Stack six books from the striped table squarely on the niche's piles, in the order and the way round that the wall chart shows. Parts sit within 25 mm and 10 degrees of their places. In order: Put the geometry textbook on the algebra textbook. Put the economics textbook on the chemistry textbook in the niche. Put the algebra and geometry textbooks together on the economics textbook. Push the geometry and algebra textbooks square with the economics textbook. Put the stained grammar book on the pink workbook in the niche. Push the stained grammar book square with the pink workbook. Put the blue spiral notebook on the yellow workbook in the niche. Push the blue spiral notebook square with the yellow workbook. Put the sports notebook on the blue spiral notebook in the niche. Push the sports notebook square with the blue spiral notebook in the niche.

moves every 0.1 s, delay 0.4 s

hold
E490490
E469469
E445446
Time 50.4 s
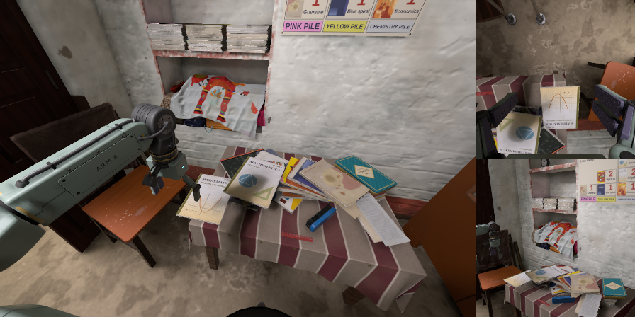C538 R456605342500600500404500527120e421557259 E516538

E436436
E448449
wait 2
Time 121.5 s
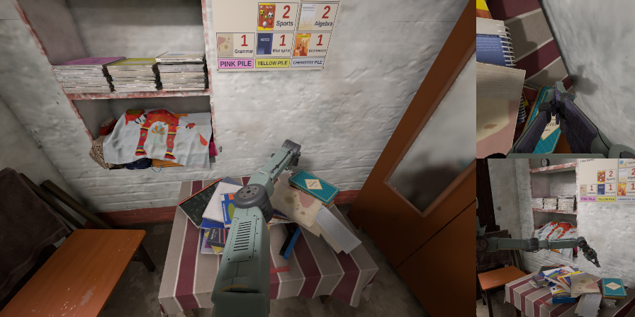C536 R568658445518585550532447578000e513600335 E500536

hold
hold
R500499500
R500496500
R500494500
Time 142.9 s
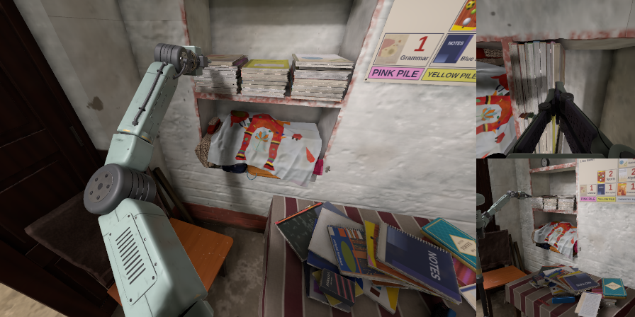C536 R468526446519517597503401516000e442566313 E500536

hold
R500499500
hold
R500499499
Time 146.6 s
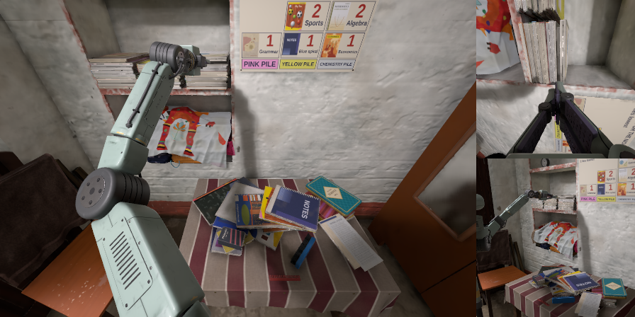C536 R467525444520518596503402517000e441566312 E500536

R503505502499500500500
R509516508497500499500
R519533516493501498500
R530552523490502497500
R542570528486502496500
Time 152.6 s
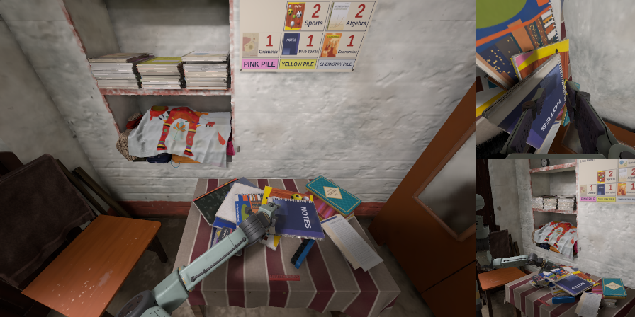C536 R541664378548551571524414545036e443642280 E500536

R478517464513506490500
R474522468513503489500
R481516479508501492500
R493508492
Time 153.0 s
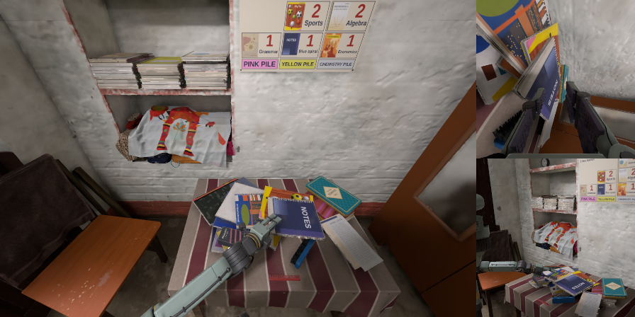C536 R538665361564529571519404522036e434640259 E500536

R499503499
R499502501500500500500
R499501501
hold
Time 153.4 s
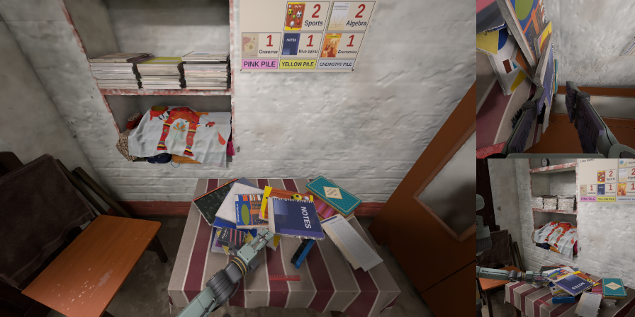C536 R530670350569510572507401507036e433639239 E500536

hold
hold
R499501500
R499503500
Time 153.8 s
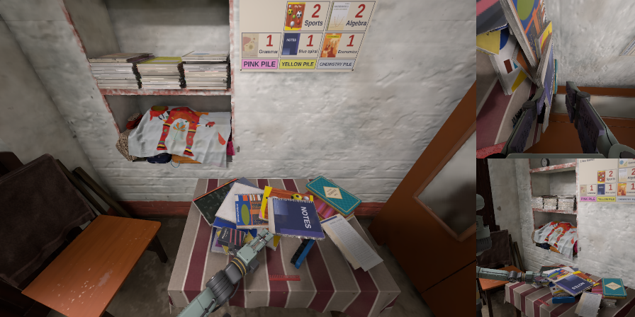C536 R530671350569510572507401507036e433640238 E500536

hold
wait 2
R497513505501503499500
R495526510502505498500
R501526515502505498500
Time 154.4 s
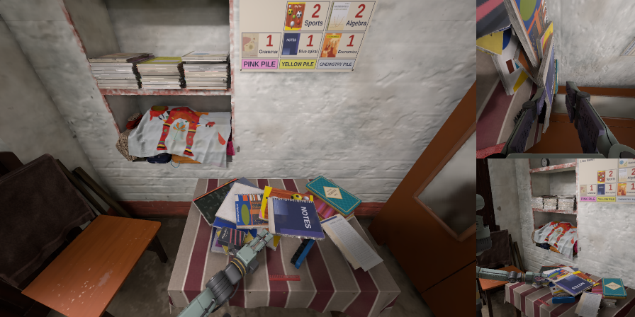C536 R529672350569510572507401507036e434640238 E500536

R511516518
R519508520
R524504522
R525502522
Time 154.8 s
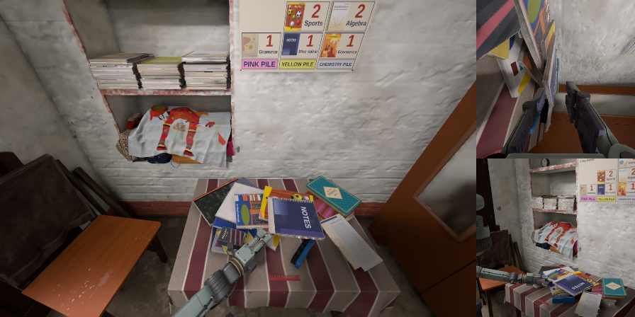C536 R528677352572508569506400506036e433640243 E500536

R523502521
R517502516
R509501509
R504500504
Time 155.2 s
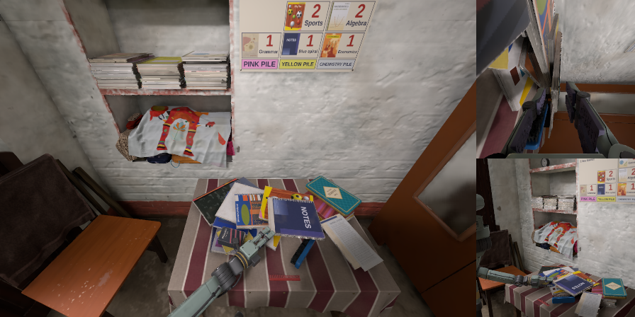C536 R535682361574507567505400504036e438645253 E500536

hold
hold
R499500500500500500464
hold
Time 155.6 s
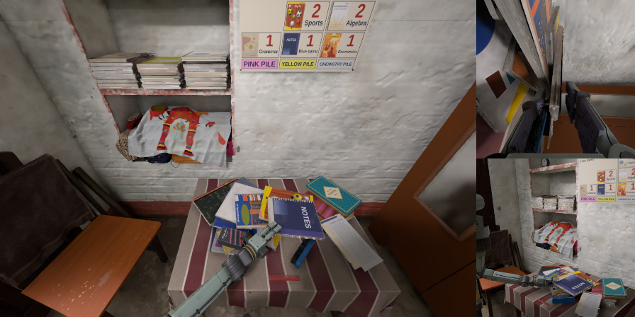C536 R543682368574507567505400504036e444649260 E500536

R500500500
hold
hold
hold
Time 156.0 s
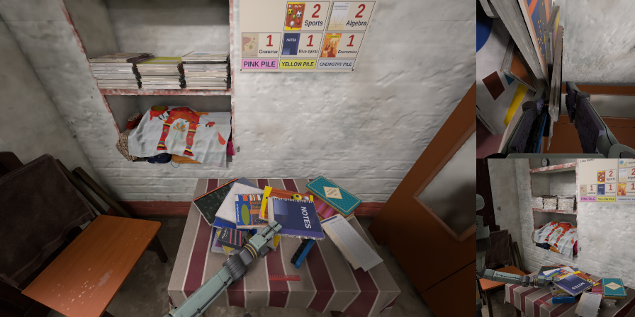C536 R543682368573507567505400505035e444649260 E500536

hold
hold
hold
hold
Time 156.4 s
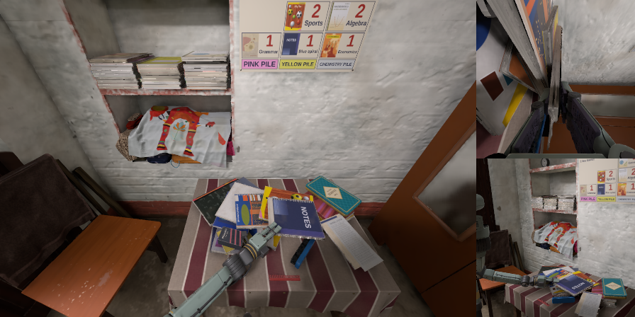C536 R543682368573506568505400504015e444650260 E500536

R500489500500500498500
R500475500502500496500
R499459500
R499449500503500497500
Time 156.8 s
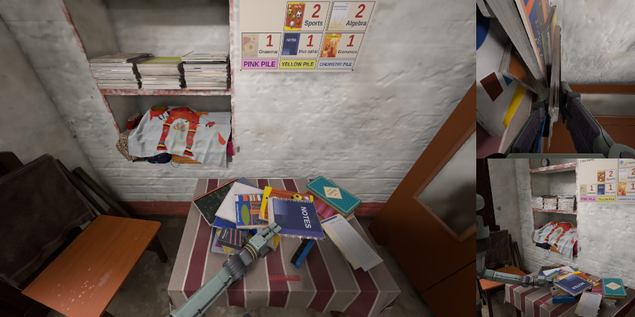C536 R543682368574505568505400502014e445650260 E500536

R495446502503499497500
R489446507503497497500
R483447511502495497500
R479450513502494497500
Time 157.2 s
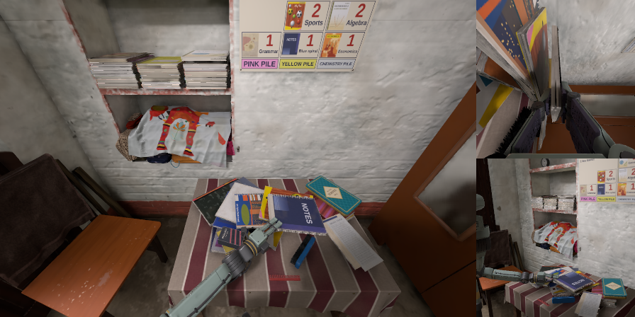C536 R543671368573504568503400502014e442648259 E500536

R475450515502493497500
R475452515502492498500
R475451515502492498500e498497498
R476451514503493498500
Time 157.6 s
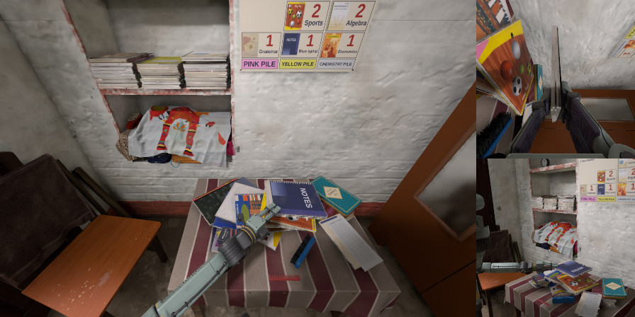C536 R537649371569503572502400502014e436642259 E500536

R475450513503493498500
R475450512502492498500
R475451511502492498500
R476451509503493498500
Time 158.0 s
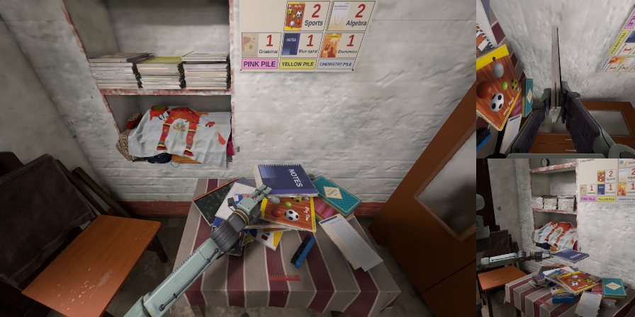C536 R527629378560503580502400502014e432638260 E500536

R475452507503493498500
R476452505503492498500
R476453504503487499500
R476453502503483499500
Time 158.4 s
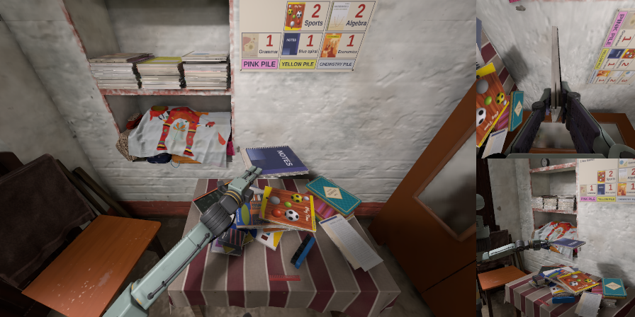C536 R516608383551503586502400502014e429632263 E500536

R476453499503482498500
R476453498503482498500
R475453496503482499500
R475454495503482500500
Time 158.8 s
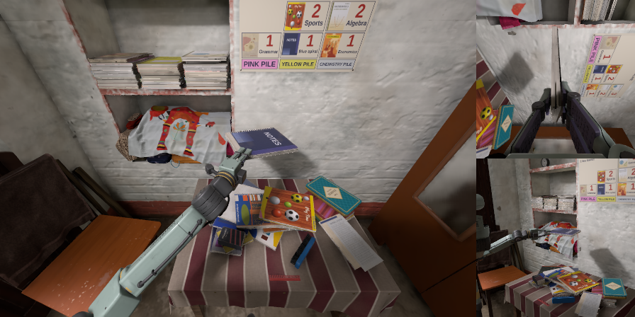C536 R506589385535502593502400502014e426626268 E500536

R475453493503481500500
R476453492503481500500
R476454492503482500500
R476455492503482500500
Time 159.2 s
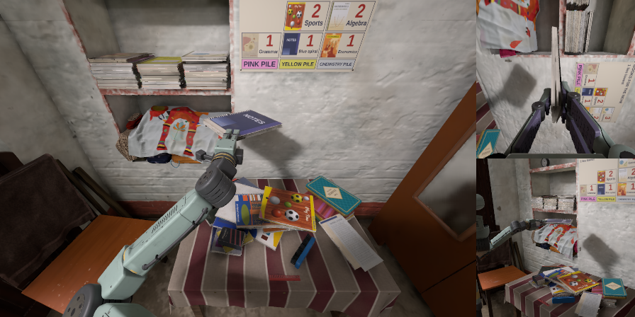C536 R495570383509502600501400502014e427620280 E500536

R475454491503481500500e503454520
R476454491503481500500e504454516
R476453491503481501500e506453514
R478457491503483501500e506458509
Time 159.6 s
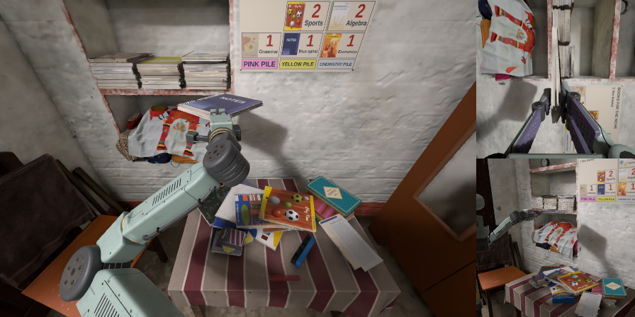C536 R485550379480503598500400503014e427603293 E500536

R486472494503489501500
hold
R500499500
hold
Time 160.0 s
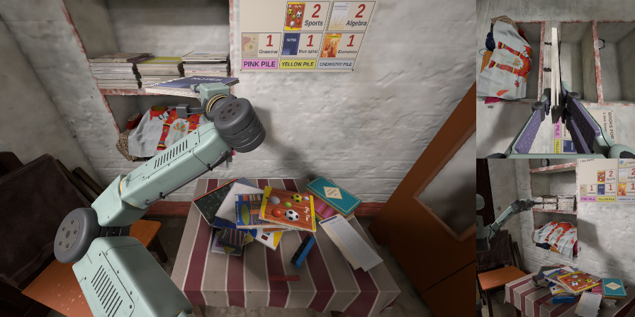C536 R475532375454502589499400502014e430582302 E500536

B501501501
B507505505
B519513513
B532522522
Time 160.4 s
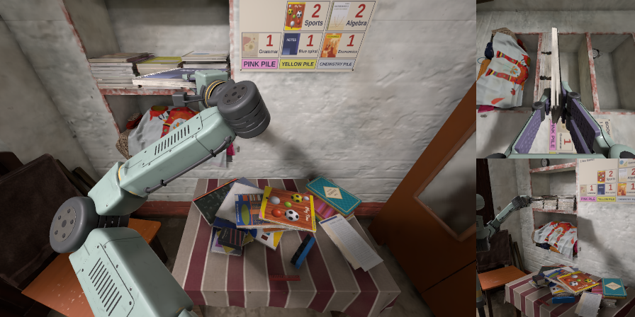C536 R472527374448502585499400502014e431576303 E500536

B541529529
B546532532
R499499500503500501500 B546532532
B543530530
